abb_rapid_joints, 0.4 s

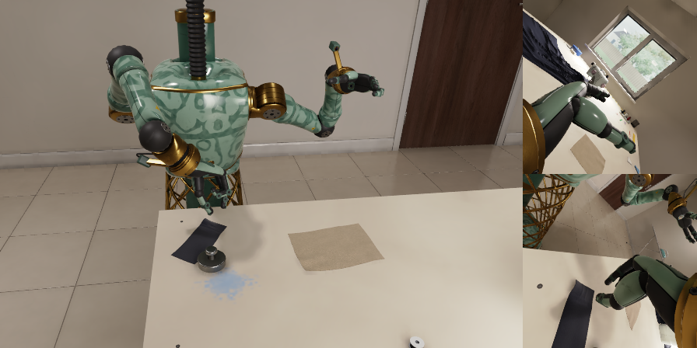R joints 135 -8 16 75 -139 65 48, 404 24 48, 22 17 -96, -57 82 2, 11, tips 13 22 104, 13 56 106, 5 36 62. L joints 143 134 100 143 90 55 -73, 289 330 261, 79 -60 12, -60 -80 2, 81, tips 13 10 103, 18 -89 104, 3 -89 105. Torso joints 482. Camera 1127 -3 505, -87 14 -47, 15 99 2
T_ROB_R: MoveAbsJ [135.4,-8.4,15.6,74.7,-139.5,64.9,47.7], vmax, fine, tool0;
T_ROB_R: g_MoveTo 11.0;
T_ROB_R: Set_thumb [13.0,22.4,104.2];
T_ROB_R: Set_index [12.9,55.8,105.8];
T_ROB_R: Set_middle [5.3,36.3,62.3];
T_ROB_L: MoveAbsJ [142.7,133.6,99.8,143.0,89.7,54.7,-72.9], vmax, fine, tool0;
T_ROB_L: g_MoveTo 80.6;
T_ROB_L: Set_thumb [12.7,10.3,103.3];
T_ROB_L: Set_index [17.8,-89.0,104.3];
T_ROB_L: Set_middle [3.4,-89.5,105.3];
Set_torso [481.5];

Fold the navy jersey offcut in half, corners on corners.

T_ROB_R: MoveAbsJ [122.4,-11.7,12.7,54.9,-147.1,80.5,44.8], vmax, fine, tool0;
T_ROB_R: g_MoveTo 10.8;
T_ROB_R: Set_thumb [13.1,22.5,104.2];
T_ROB_R: Set_index [12.8,55.5,105.8];
T_ROB_R: Set_middle [5.2,36.3,62.4];
T_ROB_L: MoveAbsJ [142.8,133.7,99.9,143.0,89.8,54.8,-73.0], vmax, fine, tool0;
